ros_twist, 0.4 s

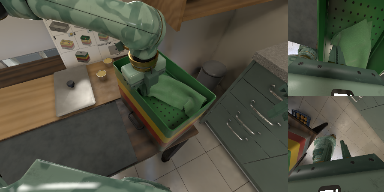R 397 -320 985, -1 0 -100, -1 -100 0, 28. L 410 65 970, 3 -3 -100, 70 -71 4, 2. Base. Head 12 55. Camera 159 15 1307, 56 12 -82, 21 -98 0

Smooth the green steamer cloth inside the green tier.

right_twist: {linear: {x: 0.000, y: 0.000, z: 0.000}, angular: {x: 0.00, y: 0.00, z: 0.00}}
right_gripper: {position: 0.028}
left_twist: {linear: {x: 0.026, y: 0.026, z: 0.003}, angular: {x: 0.00, y: 0.00, z: -0.17}}
left_gripper: {position: 0.000}
cmd_vel: {linear: {x: 0.000, y: 0.000}, angular: {z: 0.000}}
head: {pan: 0.00, tilt: 0.00}
